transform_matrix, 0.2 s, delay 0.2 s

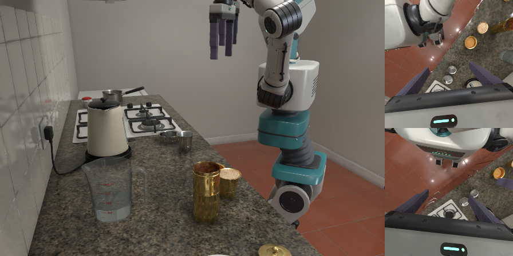R 300 55 431, 0 0 -100, 0 100 0, 128. L 233 291 399, 0 0 -100, 0 100 0, 128. Camera -182 1325 492, 43 -84 -32, -89 -46 0
right matrix: -1.000 0.000 0.000 0.300 0.000 1.000 0.000 0.055 0.000 0.000 -1.000 0.431; gripper: 0.128
left matrix: -1.000 0.000 0.000 0.233 0.000 1.000 0.000 0.291 0.000 0.000 -1.000 0.399; gripper: 0.128

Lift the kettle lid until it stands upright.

left matrix: -1.000 -0.018 0.025 0.237 -0.018 1.000 -0.001 0.292 -0.025 -0.001 -1.000 0.398
